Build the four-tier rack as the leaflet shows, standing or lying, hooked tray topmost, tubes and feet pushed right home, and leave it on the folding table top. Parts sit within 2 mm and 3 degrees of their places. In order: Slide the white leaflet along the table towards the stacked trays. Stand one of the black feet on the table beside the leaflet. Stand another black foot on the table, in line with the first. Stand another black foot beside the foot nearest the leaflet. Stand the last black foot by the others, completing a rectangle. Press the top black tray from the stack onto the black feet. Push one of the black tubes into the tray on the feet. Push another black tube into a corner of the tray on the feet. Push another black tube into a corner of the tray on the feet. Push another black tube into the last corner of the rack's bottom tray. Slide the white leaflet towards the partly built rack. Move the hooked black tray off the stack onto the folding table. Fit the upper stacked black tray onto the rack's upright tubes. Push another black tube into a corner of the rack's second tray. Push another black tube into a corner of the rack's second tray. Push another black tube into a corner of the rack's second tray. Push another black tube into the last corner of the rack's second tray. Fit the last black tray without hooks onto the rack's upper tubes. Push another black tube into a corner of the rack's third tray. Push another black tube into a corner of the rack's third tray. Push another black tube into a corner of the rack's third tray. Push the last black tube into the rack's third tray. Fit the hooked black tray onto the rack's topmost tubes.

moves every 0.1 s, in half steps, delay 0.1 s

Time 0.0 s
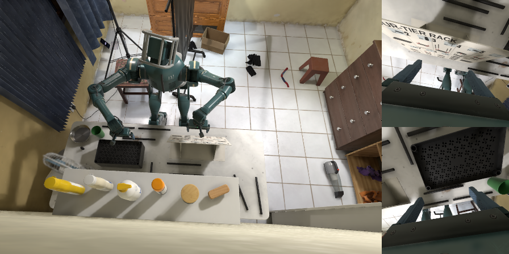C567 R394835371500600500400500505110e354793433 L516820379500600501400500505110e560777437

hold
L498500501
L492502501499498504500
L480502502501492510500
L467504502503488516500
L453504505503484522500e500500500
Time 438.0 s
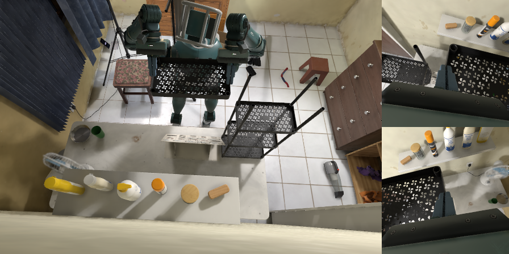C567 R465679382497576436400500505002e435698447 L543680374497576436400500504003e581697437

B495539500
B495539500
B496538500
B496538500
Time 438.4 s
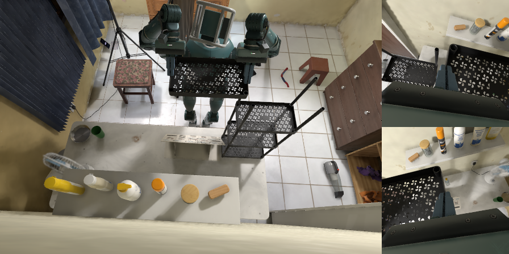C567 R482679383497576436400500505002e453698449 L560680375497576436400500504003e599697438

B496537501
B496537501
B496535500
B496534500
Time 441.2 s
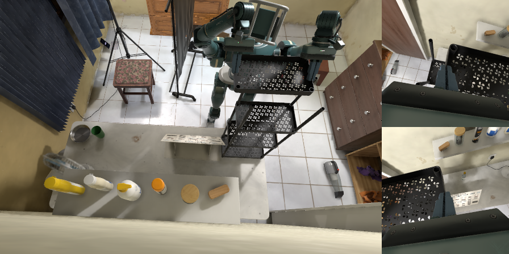C567 R545679387497576436400500505002e516698453 L624680379497576436400500504003e662697443

hold
hold
R521498499 L516496499
R540494500 L537494496
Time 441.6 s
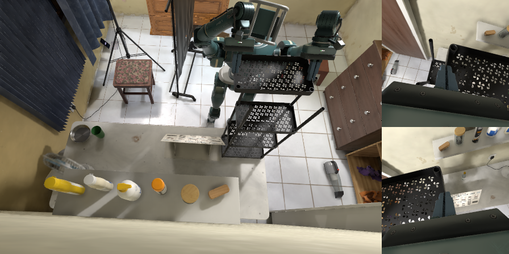C567 R546679387497576436400500505002e516698453 L624680379497576436400500504003e662697443

R558494498 L555494495
R568500497 L563500494
R562518497 L559516495
R551532496 L549530495500500500500
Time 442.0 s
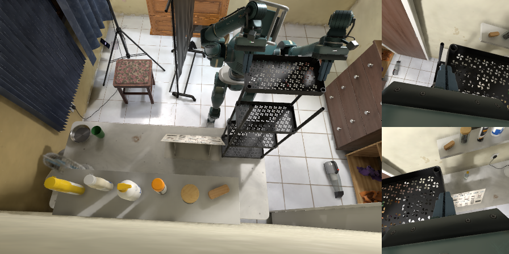C567 R558678387496576436400500505002e524696451 L636679378497576435400500505003e669698443

R531532498 L528530497
R513526500 L510524499
R503516501 L501516502
L498508501
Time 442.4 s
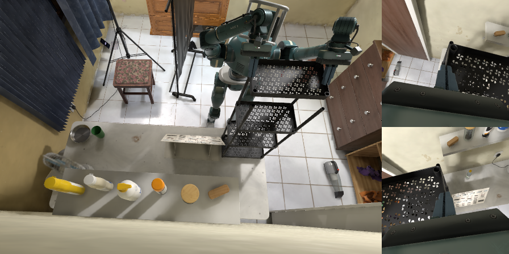C567 R563685386497576435400500505002e523698449 L642685378497576435400500505003e679702441

hold
R503500501
hold
R500500500
hold
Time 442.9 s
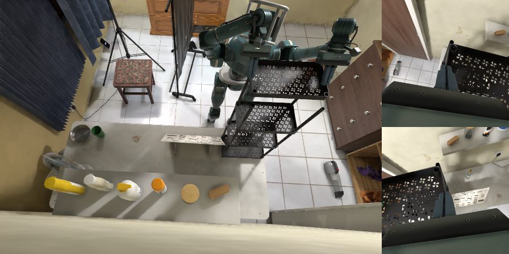C567 R564685386497576436400500505002e523698448 L642686378497576436400500505003e680703441

hold
hold
R500500481e508498499 L498502482e492496501
R500500462 L498502463
R502500453498498501500 L498502454499498503500
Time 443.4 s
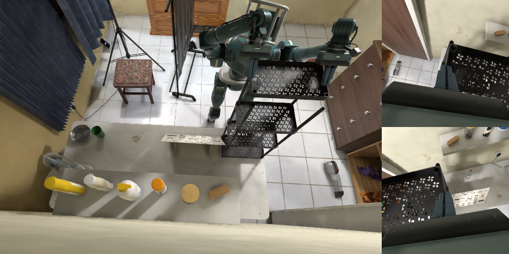C567 R563685385497576436400500505002e523698448 L642686376497576436400500505003e680702441

R502502455 L498504456
R503504470 L499506471
R503506482 L499508484
hold
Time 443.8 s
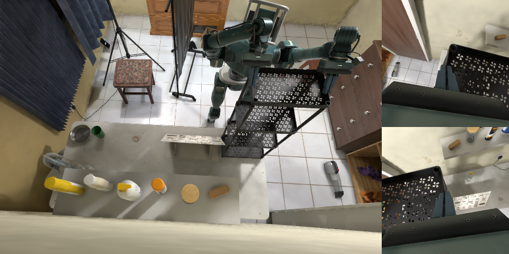C567 R563686376497576435400500504002e528699445 L642687368497576435400499504003e676703438

L497502499
hold
hold
R503502501 L498502501
R503506501 L498506501
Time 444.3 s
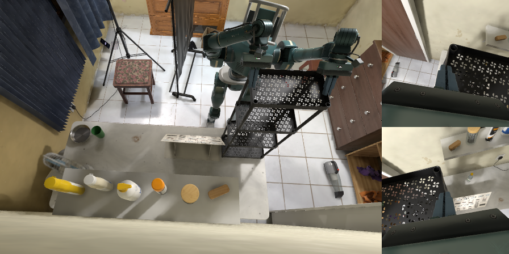C567 R563686375497576435400500504002e528699445 L642688367497576435400499504003e676703438

R502508499 L498510501
R500510500 L498510501
R501510502 L497510499
R503510501 L498510501
